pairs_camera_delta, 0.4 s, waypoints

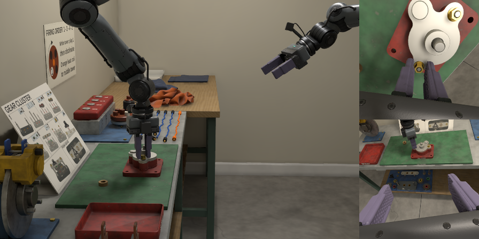R 299 -157 1660, -82 57 -2, -17 -21 96, 94. L -116 109 1615, 0 97 24, 95 -7 29, 20. Camera 566, 0 -97 -23

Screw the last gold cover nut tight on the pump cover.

R: position x=+0 y=+0 z=+0 | L: position x=+1 y=+0 z=+0 rotation rx=+0.3 ry=-50.0 rz=-12.1
